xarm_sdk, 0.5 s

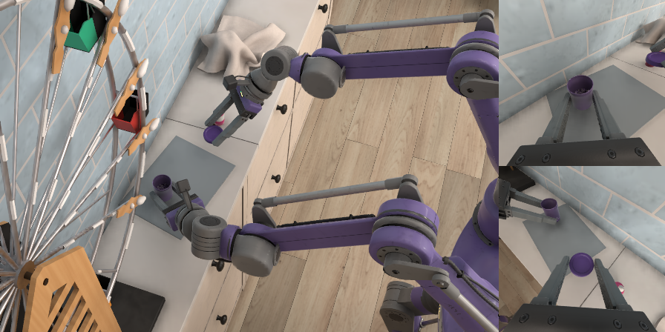R 639 -122 82, 52 40 -75, 62 -79 0, 49. L 696 50 44, 69 -54 -48, -62 -78 0, 39. Camera 279 707 1272, 17 -53 -83, -95 -33 1
right.set_servo_cartesian([638.6, -121.6, 81.6, 179.8, -41.1, 38.4])
right.set_gripper_position(523)
left.set_servo_cartesian([696.2, 49.5, 43.9, -179.5, -61.3, -38.7])
left.set_gripper_position(419)

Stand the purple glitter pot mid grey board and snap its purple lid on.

right.set_servo_cartesian([671.5, -35.2, 88.1, 179.7, -38.5, 44.6])
right.set_gripper_position(464)
left.set_servo_cartesian([683.7, 0.1, 20.9, -180.5, -61.2, -44.4])
left.set_gripper_position(357)
